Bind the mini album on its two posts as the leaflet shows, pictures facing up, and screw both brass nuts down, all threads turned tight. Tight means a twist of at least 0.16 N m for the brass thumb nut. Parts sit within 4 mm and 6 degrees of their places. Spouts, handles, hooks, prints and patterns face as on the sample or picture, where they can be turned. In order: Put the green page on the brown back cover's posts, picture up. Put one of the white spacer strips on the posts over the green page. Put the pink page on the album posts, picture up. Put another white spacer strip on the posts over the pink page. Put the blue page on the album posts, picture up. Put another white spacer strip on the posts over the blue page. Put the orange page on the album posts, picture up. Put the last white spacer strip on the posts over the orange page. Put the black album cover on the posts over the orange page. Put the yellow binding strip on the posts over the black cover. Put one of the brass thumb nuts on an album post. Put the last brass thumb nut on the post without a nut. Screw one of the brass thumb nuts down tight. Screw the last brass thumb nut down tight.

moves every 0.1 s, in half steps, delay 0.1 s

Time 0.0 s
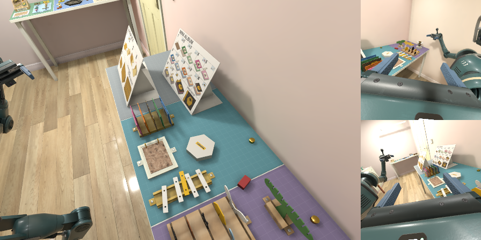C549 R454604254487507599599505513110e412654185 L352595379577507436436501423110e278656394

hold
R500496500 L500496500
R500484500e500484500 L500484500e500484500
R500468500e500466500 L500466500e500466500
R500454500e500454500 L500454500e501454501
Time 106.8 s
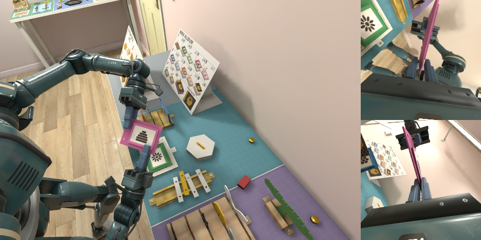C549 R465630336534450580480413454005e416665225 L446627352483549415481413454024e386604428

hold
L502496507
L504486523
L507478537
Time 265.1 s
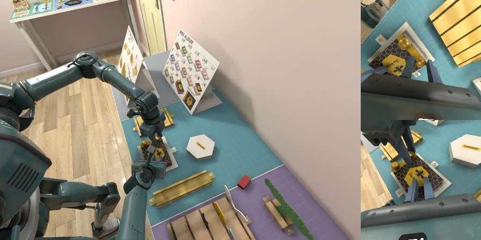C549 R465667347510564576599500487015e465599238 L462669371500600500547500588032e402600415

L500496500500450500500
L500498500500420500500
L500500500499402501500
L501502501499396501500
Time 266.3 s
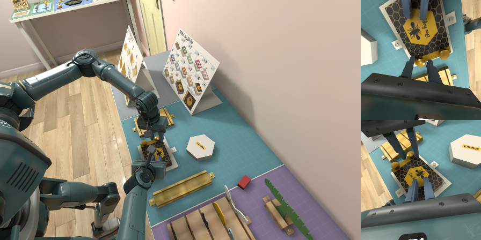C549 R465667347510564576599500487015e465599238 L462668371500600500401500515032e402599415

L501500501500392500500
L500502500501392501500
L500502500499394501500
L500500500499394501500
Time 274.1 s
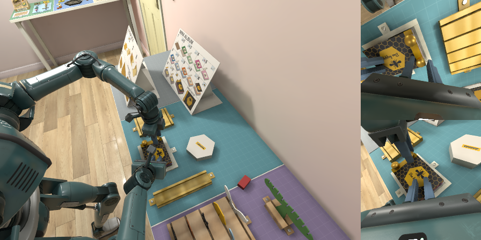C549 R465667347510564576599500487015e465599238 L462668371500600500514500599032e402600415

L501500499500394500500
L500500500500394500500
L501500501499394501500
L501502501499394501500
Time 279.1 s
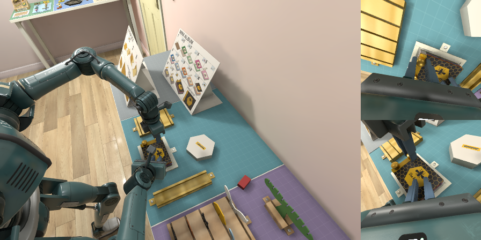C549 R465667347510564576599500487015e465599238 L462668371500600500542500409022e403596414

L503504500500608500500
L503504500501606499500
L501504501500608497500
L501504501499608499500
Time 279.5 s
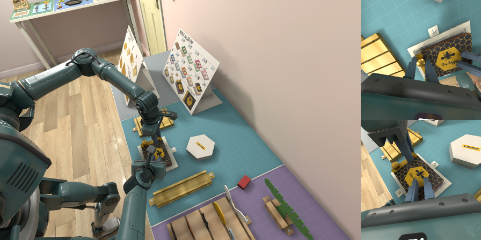C549 R465667347510564576599500487015e465599238 L462668371500600500466500406022e403597414

L501504501500608500500e503498497
L501504501501608499500
L501504501501606499500
L501504501501606499500
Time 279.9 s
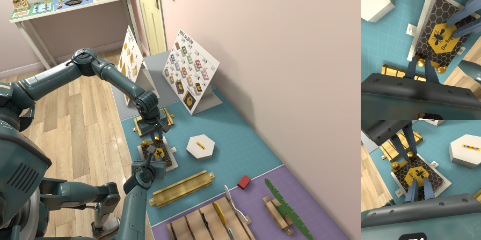C549 R465667347510564576599500487015e465599238 L462668371500600500409500458022e403597414

L501504501501608499500
L500504500501608499500
L500504500501606499500
L500504500500608500500
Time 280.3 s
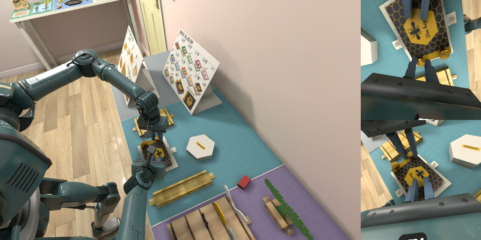C549 R465667347510564576599500487015e465599238 L462668371500600500406500534022e403599414

L500504500500608500500
L500504500499608499500e500498500
L500504500499608499500
L500504500501608499500
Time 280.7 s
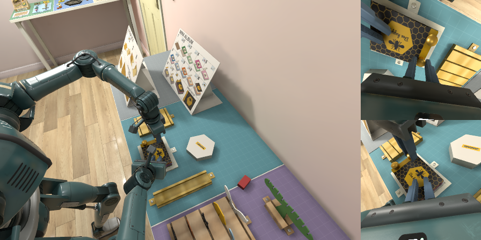C549 R465667347510564576599500487015e465599238 L462668371500600500457500590022e403599414

L500504500501606499500
L500504500500598500500
L500504500500584500500
L499504501500558500500
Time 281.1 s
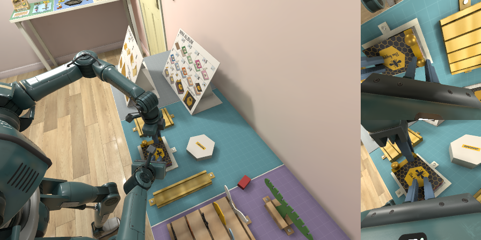C549 R465667347510564576599500487015e465599238 L462668371500600500529500596022e403599414

L500504503500528500500
hold
hold
L501504501500500500510
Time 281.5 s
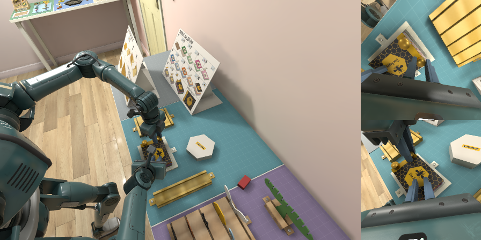C549 R465667347510564576599500487015e465599238 L462668371500600500547500588022e402600415

hold
L500502500
hold
L500500500500496500500
L500498500500484500500
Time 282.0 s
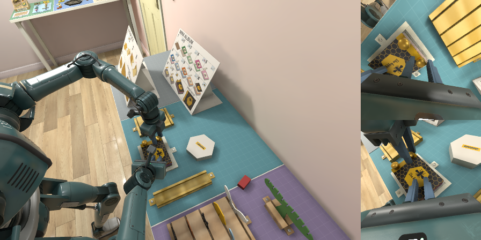C549 R465667347510564576599500487015e465599238 L462669371500600500547500588032e402600415

L500496500500466500500
L501498501500436500500
L501500501499408501500e501494499
L500502500499396501500
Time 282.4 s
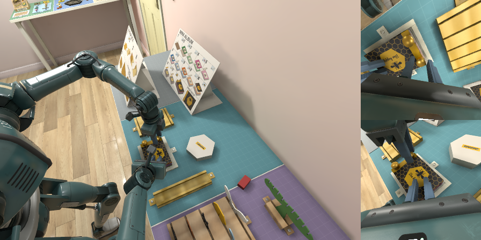C549 R465667347510564576599500487015e465599238 L462668371500600500523500597032e402600415

L500500500499394501500
L500500500499394501500
L500500500499394501500
L500502500501394501500
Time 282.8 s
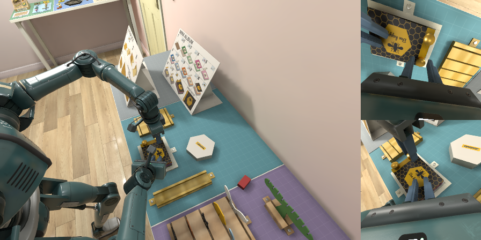C549 R465667347510564576599500487015e465599238 L462668371500600500448500586032e402599415

L500502500501394501500
L503500500500394500500e503494497
L501500501499394501500
L500500500499394501500
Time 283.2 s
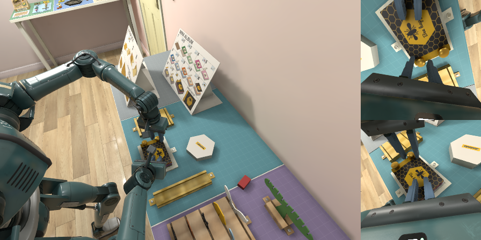C549 R465667347510564576599500487015e465599238 L462668371500600500403500524032e403599414

L500502500500394500500
L500500500500394500500e501494499
L500500500499394501500
L501500499499394501500
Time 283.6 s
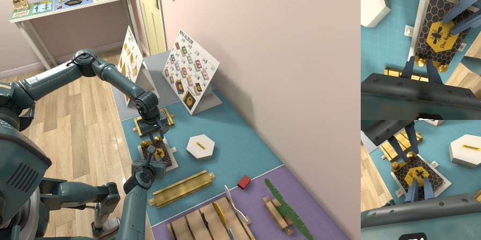C549 R465667347510564576599500487015e465599238 L462668371500600500414500449032e403598414

L501500501500394500500
L501500501500392500500
L500500500500392500500e503492497
L500500500499394501500
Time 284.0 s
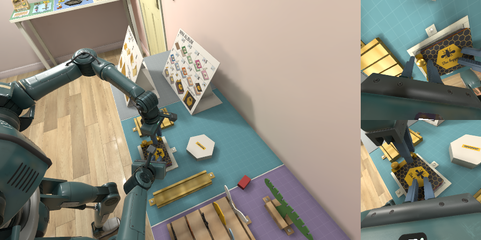C549 R465667347510564576599500487015e465599238 L462668371500600500475500403032e403597414

L500502500499394501500
L501502501499394501500
L500502500500394500500
L500500500501394501500
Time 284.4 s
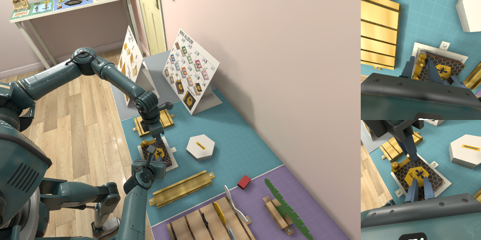C549 R465667347510564576599500487015e465599238 L462668371500600500551500414032e403596414

L500500500499394501500e504490496
L501500499499394501500
L500500500499394501500
L500502500499394501500
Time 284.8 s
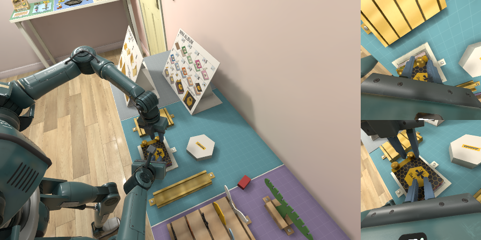C549 R465667347510564576599500487015e465599238 L462668371500600500597500475032e403595414

L501500501500396500500
L500500500501408501500
L501500499499428501500
L500502500499458501500
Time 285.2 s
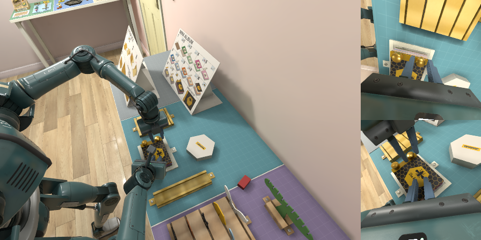C549 R465667347510564576599500487015e465599238 L462668371500600500589500546032e403594413

hold
hold
hold
L501500499500500500486
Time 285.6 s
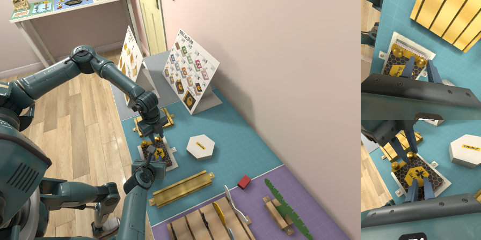C549 R465667347510564576599500487015e465599238 L462668371500600500578500562032e403594413

hold
hold
L501500501
L501502501500508500500
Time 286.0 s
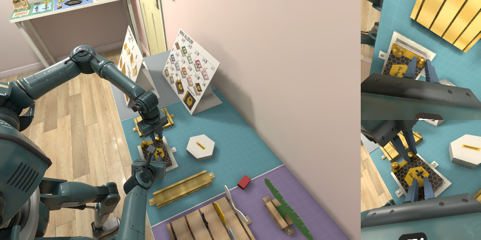C549 R465667347510564576599500487015e465599238 L462668371500600500578500562022e403594413

L501502501500524500493
L501504501500550500504
L501504501501582499500
L501504501501604499500e501500499
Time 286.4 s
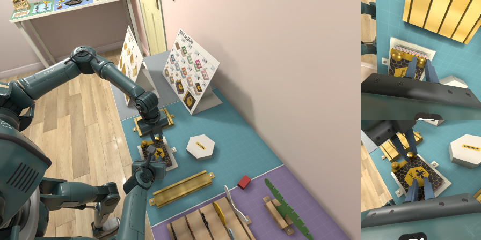C549 R465667347510564576599500487015e465599238 L462668371500600500592500539022e403594413

L501504501501610499500
L501504501500612497500
L501504501500612497500
L501504501500612497500
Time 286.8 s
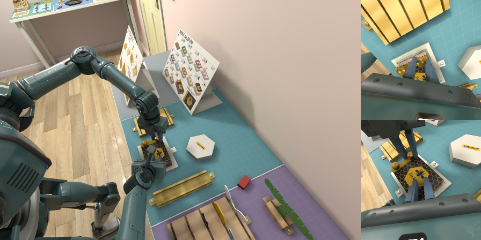C549 R465667347510564576599500487015e465599238 L462668371500600500592500461022e403595414

L501504501501612499500
L501504501501612499500
L501504501500614497500
L501504501499614499500
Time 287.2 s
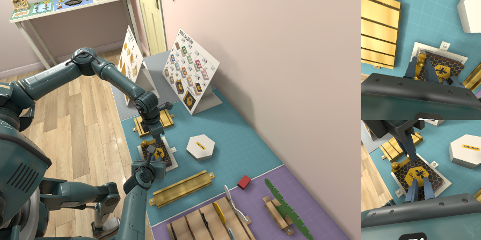C549 R465667347510564576599500487015e465599238 L462669371500600500535500406022e403597414

L501504501500612500500e501500499
L501504501501612499500
L501504501501612499500
L501504501501612499500
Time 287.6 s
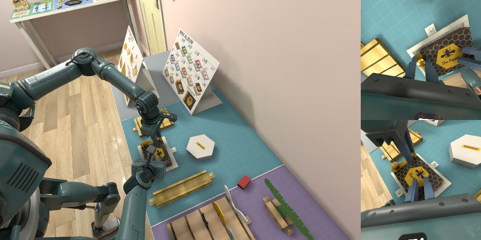C549 R465667347510564576599500487015e465599238 L462669371500600500455500411022e403597414

L501504501501612499500
L501504501501614499500
L501504501501614499500
L501504501501614499500
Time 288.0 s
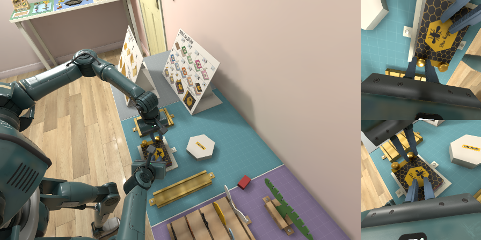C549 R465667347510564576599500487015e465599238 L462669371500600500404500472022e403598414

L501504501501612499500e501498499
L501504501499612499500
L501504501499614499500
L501504501501604499500
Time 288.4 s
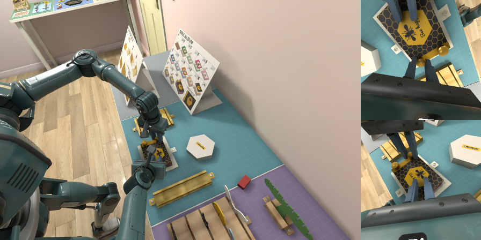C549 R465667347510564577599500487015e465599238 L462669371500600500414500551022e403598414

L501504501501588499500
L501504501500562500500
L501504501500530500500
hold
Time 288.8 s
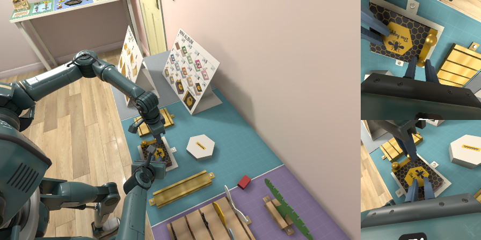C549 R465667347510564576599500487015e465599238 L462669371500600500453500588022e403599414

hold
L501504501500548500500
L501504501501592499500
L501504501501610499500e501498499
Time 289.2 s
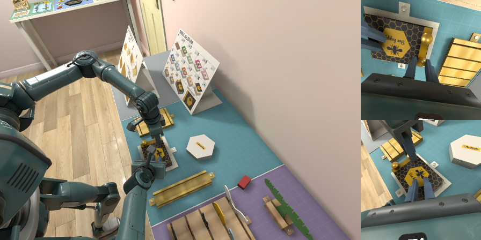C549 R465667347510564577599500487015e465599238 L462669371500600500475500597022e403600414

L500504500500606500500
L500504500500568500500
L500504500500528500500
hold
